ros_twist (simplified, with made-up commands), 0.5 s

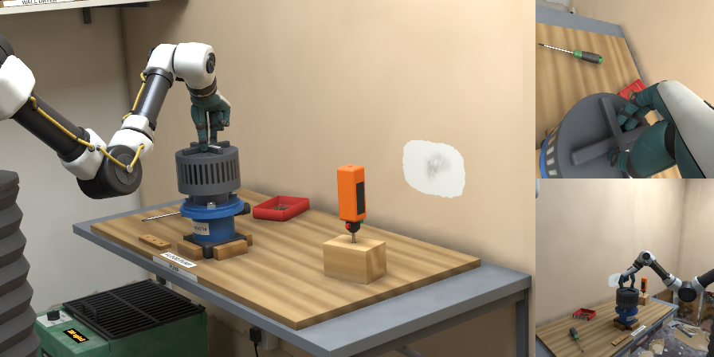R 573 -281 263, -1 1 -100, 96 29 0, 28, tips 15 25 124, 24 67 126, 6 68 125, -10 43 55, -22 41 51. Base. Camera -1112 -1277 640, 87 44 -23, 43 -90 -7

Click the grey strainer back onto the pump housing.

twist: {linear: {x: 0.002, y: 0.000, z: -0.057}, angular: {x: 0.00, y: 0.00, z: 0.00}}
gripper: {position: 0.013}
thumb: {thumb_x: 0.000, thumb_y: 0.000, thumb_z: 0.000}
index: {index_x: 0.000, index_y: 0.000, index_z: 0.000}
middle: {middle_x: 0.000, middle_y: 0.000, middle_z: 0.000}
ring: {ring_x: 0.000, ring_y: 0.000, ring_z: 0.000}
little: {little_x: 0.000, little_y: 0.000, little_z: 0.000}
cmd_vel: {linear: {x: 0.000, y: 0.000}, angular: {z: 0.000}}
